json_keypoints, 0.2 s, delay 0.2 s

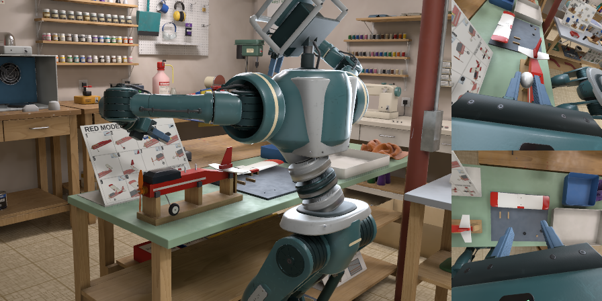R 484 -413 460, 34 -8 -94, 25 -95 17, 56. L 495 147 243, -14 -85 -50, -99 9 12, 25. Base. Camera -762 1117 517, 69 -70 -19, -71 -71 2
{"right": {"points": [443.6, -403.1, 572.8, 474.3, -376.7, 453.6, 493.4, -449.0, 466.7]}, "left": {"points": [512.1, 249.3, 303.4, 473.1, 148.9, 246.0, 517.4, 144.9, 240.4]}, "base": [0.0, 0.0, 0.000]}

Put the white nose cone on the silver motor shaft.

{"right": {"points": [443.8, -403.5, 572.6, 474.7, -377.0, 453.5, 493.9, -449.3, 466.7]}, "left": {"points": [512.4, 249.1, 303.3, 485.3, 147.6, 244.4, 505.5, 145.8, 241.8]}, "base": [-11.2, 25.1, 0.144]}
